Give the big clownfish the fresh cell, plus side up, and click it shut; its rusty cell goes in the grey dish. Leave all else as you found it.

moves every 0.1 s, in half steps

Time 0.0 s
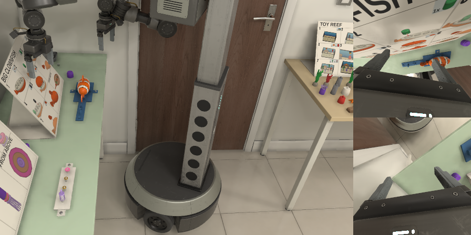C537 R430694653500600500470500404110e503664662 L383678550500600500529500596110e408583502

hold
B500500502
B500500506
B500500513
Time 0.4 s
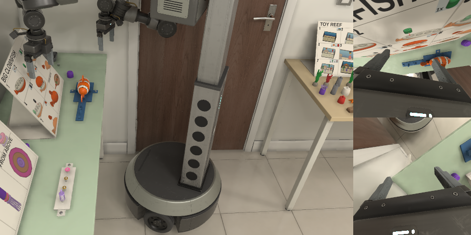C537 R429694652500600500471500404110e502664662 L384678549500600500528500596110e409583501

B500500519
B500500526
L500500497 B500500532
B500500538
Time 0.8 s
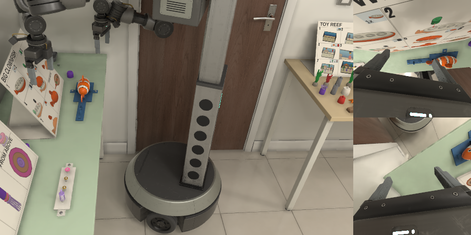C537 R425694643500600500479500402110e498664660 L388678537500600500521500598110e416583493

L501500499 B500500544
R500500497 B500500550
B500500555
L501500499 B500500560
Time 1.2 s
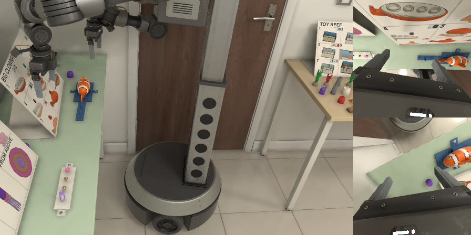C537 R419694627500600500494500400110e489664655 L399678517500600500506500600110e431583478

B500500564
B500500569
L501498499 B500500573
B500500577
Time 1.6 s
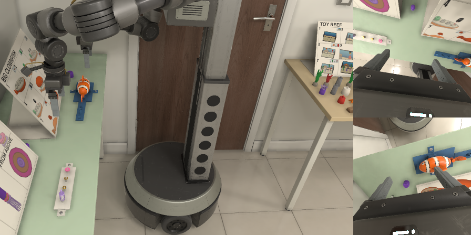C537 R416694604500600500514500401110e479664646 L418678492500600500486500599110e457583460

B500500579
B500500582
R500498500 L501500501 B500500585
B500500588
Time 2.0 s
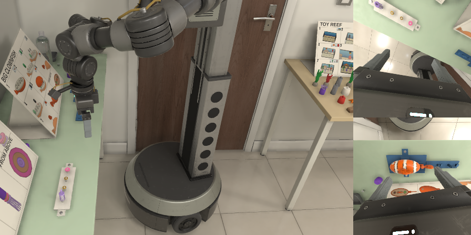C537 R417694577500600500537500407110e469664632 L446678468500600500463500593110e492583447

B500500587
B500500589
B500500589
B500500590
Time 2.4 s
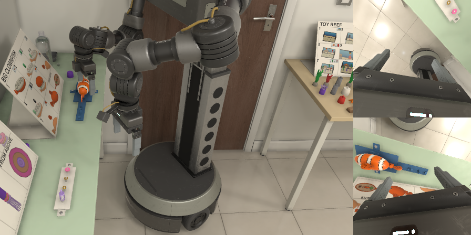C537 R425694552500600500557500418110e462664616 L477678453500600500443500582110e531583442

B500500590
B500500587
B500500586
B500500585
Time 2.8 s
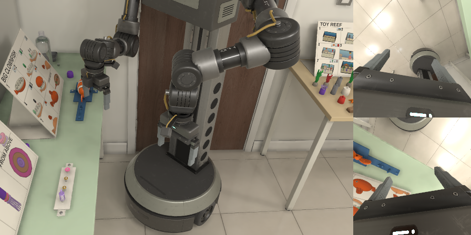C537 R440694527500600500576500435110e460664598 L516678444500600500424500565110e570583447

B500500583
B500500579
B500500575
B500500572
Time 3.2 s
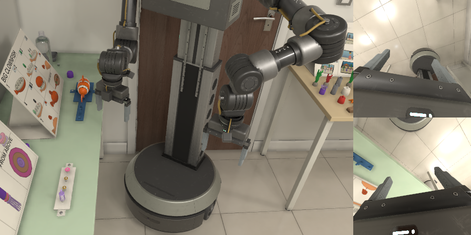C537 R461694506500600500590500457110e461664582 L555678446500600500410500543110e604583461

B500500569
B500500564
B500500559
R499500501 B500500554
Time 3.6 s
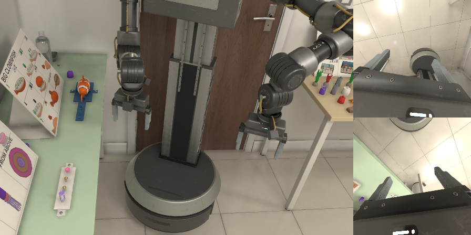C537 R479694495500600500596500474110e466664569 L583678453500600500403500526110e628583477

B500500548
L497500500 B500500542
B500500536
B500500530
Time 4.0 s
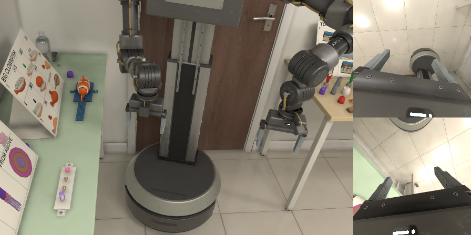C537 R491694490500600500599500485110e470664561 L599678460500600500401500515110e642583490

L499498499 B500500525
R499500501 B500500518
R497500500 L496498499 B500500511
B500500505
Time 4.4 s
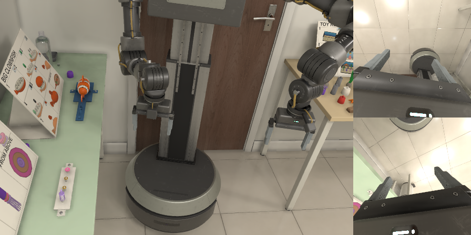C537 R496694488500600500599500490110e472664558 L605677463500600500400500510110e648583497

R497500500 L497500500 B506500501
B517500500
B531500500
B543500500
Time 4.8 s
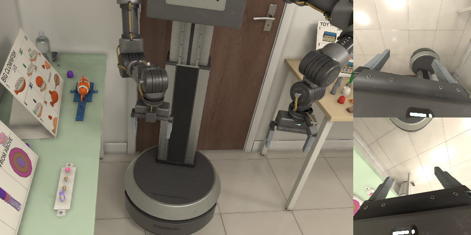C537 R495693481500600499600500490110e471664552 L605677456500600500400500510110e648583491

B553500500
B560500500
B565500500
B566500500
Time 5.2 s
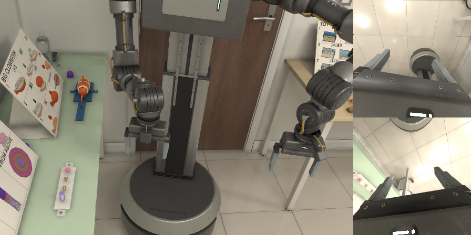C537 R493694455500600500600500490110e469664528 L602677430500600500400500510110e645583467

B564500500
B559500500
B551500500
B542500500
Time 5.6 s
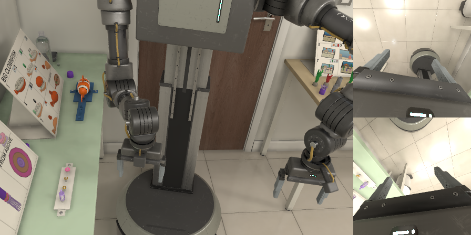C537 R490694431500600500600500490110e466664503 L600678406500600501400500510110e643583442

B530500500
B516500500
B505500497
B499500490
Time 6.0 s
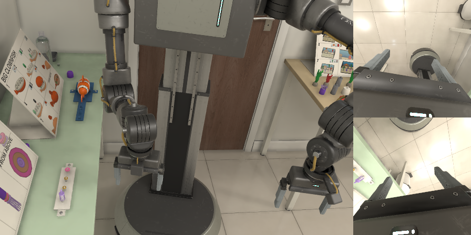C537 R489694425500600500599500490110e466664495 L599678400500600501401500510110e642583434

B499500479
L497498500 B499500468
B500500458
R494502497 L494502495 B500500449
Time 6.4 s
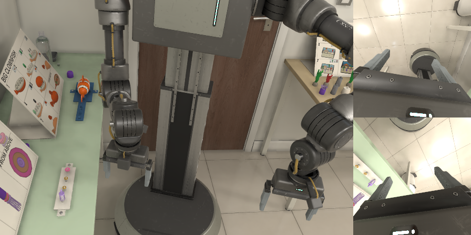C537 R481694429500600500598500482110e463664500 L588678395500600500402500518110e633583425

B500500440
B500500434
B500500428
B500500423
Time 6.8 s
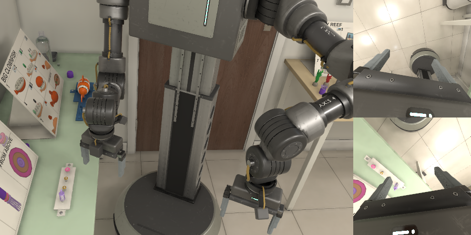C537 R462694439500600500593500464110e457664512 L560677385500600500407500536110e610583406

L499500499 B500500418
B500500417
R499500501 B500500416
B500500415
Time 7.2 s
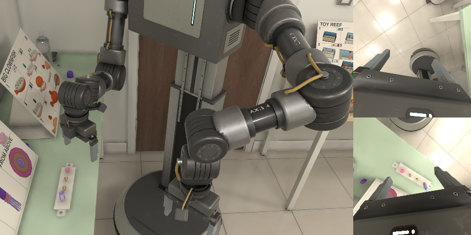C537 R438694459500600500580500440110e454664529 L518678381500600500420500560110e577583389

B500500418
B500500422
L500500500 B500500426
B500500432
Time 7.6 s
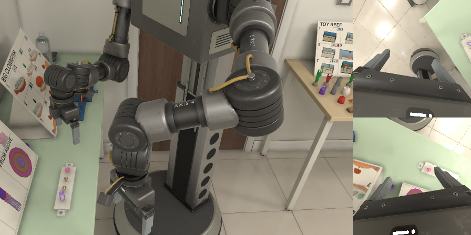C537 R425694477500600500567500426110e454664545 L488678385500600500433500574110e543583381

B500500440
L503500500 B500500448
B500500457
R501500499 B500500467
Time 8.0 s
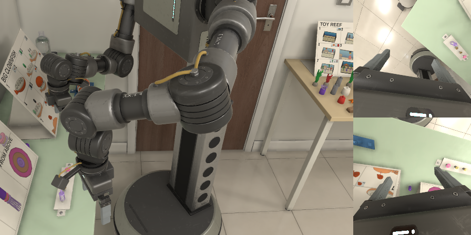C537 R416694495500600500553500415110e457664556 L464678393500600500447500584110e519583380

R503500497 L503500500 B500500478
B500500488
L504500498
hold
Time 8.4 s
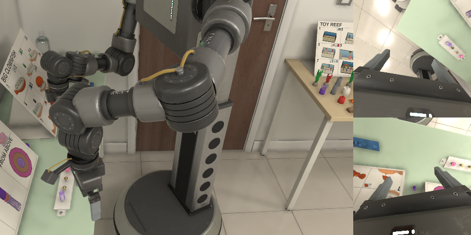C537 R416694498500600500551500414110e458664558 L460678395500600500449500586110e512583380

hold
hold
hold
hold
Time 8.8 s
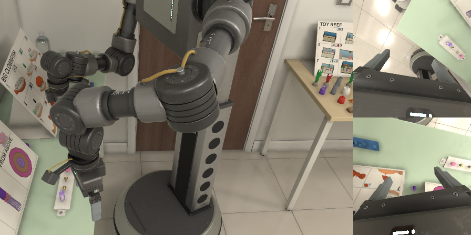C537 R416694498500600500551500414110e458664558 L460678395500600500449500586110e513583380

R493496496499498504500
R474484487496492516500
R451468474493484531500
R433452460488474546500
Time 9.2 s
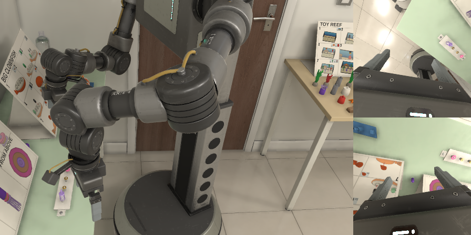C537 R411691495489599497555504417110e453663560 L460678395500600500449500586110e513583380

R427438449484464556500
R431426439480454563500
R446424437480446563500
R472430442483440560500
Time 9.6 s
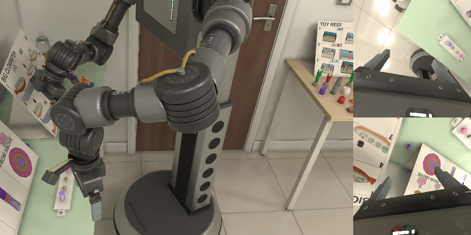C537 R397675482450583474574525438110e435658568 L460678395500600500449500586110e513583380

R498446455487434553500
R520470472491430543500
R535496497499432531500e410434572
R543516521504438520500e427436568
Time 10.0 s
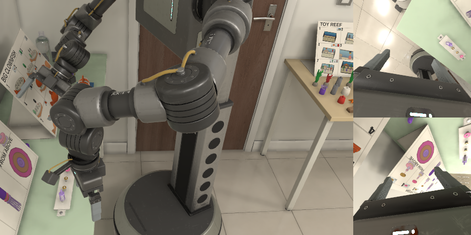C537 R400670478446567449584544469110e413645580 L460678395500600500449500586110e513583380

R546530539509446511500e443440565
R542536549511456502500e456448557
R535536548511466500500e468456547
R523526537510478498500e480470531
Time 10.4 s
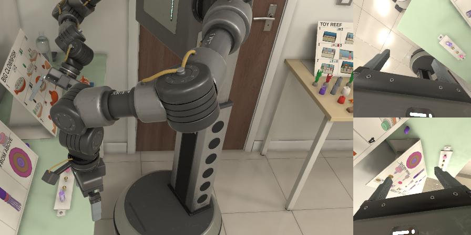C537 R408677487462569439587550502110e403634592 L460678395500600500449500586110e513583380

R512514519e486482515
R505506507501496499500e496494504
hold
hold
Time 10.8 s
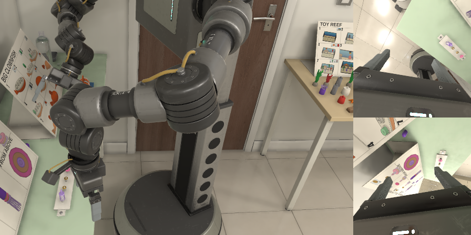C537 R409678489464570439587549505110e401632594 L460678395500600500449500586110e513583380

hold
hold
R505500494500496500500
R512500487500488497500e487484488
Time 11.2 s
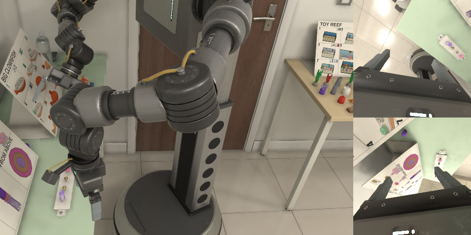C537 R410678488465570438587549507110e401632594 L460678395500600500449500586110e513583380

R520500478500480497500e476470478
R527502473500474494500e466458472
R534506474502468491500e463450466
R536508481507462490500e457434461
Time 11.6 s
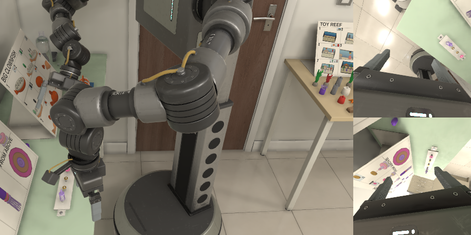C537 R414679484478571434586546521110e395624588 L460678395500600500449500586110e513583380

R531512496512460490500e456422459
R523516513518460489500e456410457
R511520532525462488500e457398458
R497518551531468487500e463392461
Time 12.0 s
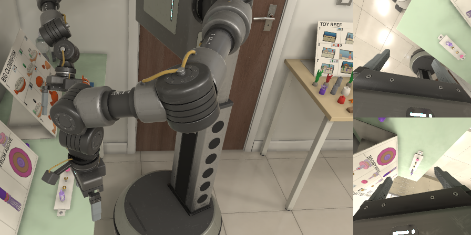C537 R419682485501579439580536548110e387607580 L460678395500600500449500586110e513583380

R480514566536474487500e470392464
R465506577539480490500e478398471
R455498581538486491500e483396474
R452492578536492493500e489406479
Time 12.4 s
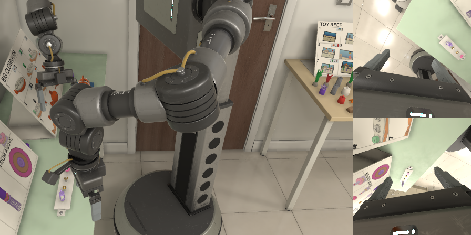C537 R412683502515592464573514567110e382587575 L460678395500600500449500586110e513583380

R452486573532498494500e495420482
R459484560527500497500e497440489
R469486545520502499500e498454493
R483490525e500474497
